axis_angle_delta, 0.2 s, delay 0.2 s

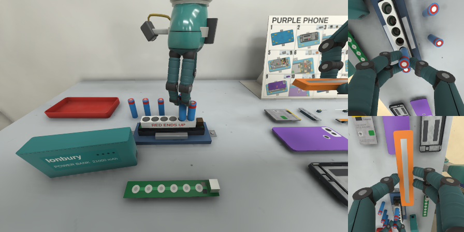R 367 -263 171, -1 1 -100, -100 -2 1, 18, tips 0 -18 145, 12 17 145, -12 17 145. L 420 -23 113, -2 1 -100, 93 -37 -2, 8, tips 0 13 145, 12 -15 147, -12 -11 146. Base. Head 0 38. Camera 191 0 238, 79 0 -62, 0 -100 0

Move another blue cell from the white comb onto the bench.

right position: 0.0 0.0 0.0; gripper: 0.4; thumb: 0.0 3.0 -1.6; index: 0.0 -2.4 -1.1; middle: 0.0 -2.4 -1.1
left position: 6.2 -3.7 -0.7; rotation: -0.61 -0.75 0.24 0.1; gripper: 0.0; thumb: 0.0 -0.6 -0.2; index: 0.0 0.8 -0.2; middle: 0.0 0.2 0.0
base: 0.0 0.0 0.0
